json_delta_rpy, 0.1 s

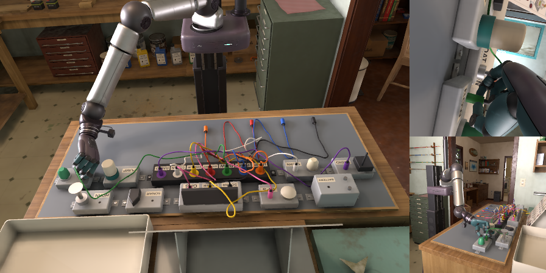R 676 -442 954, 61 -59 -53, 71 70 5, 1, tips 15 35 106, 18 58 109, 6 45 63, -10 43 56, -22 41 51. Base. Camera 1318 32 1708, -73 -5 -68, 0 100 -6

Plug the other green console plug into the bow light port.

{"arm": {"position": {"x": -7.5, "y": 11.0, "z": 10.2}, "rotation": {"roll": 3.3, "pitch": 3.8, "yaw": 0.1}, "grip": 0.00, "thumb": {"thumb_x": -2.8, "thumb_y": -18.0, "thumb_z": 9.3}, "index": {"index_x": -4.0, "index_y": 19.0, "index_z": 10.2}, "middle": {"middle_x": 0.0, "middle_y": 0.0, "middle_z": 4.9}, "ring": {"ring_x": 0.0, "ring_y": -1.0, "ring_z": 4.0}, "little": {"little_x": 0.0, "little_y": -1.0, "little_z": 2.0}}}
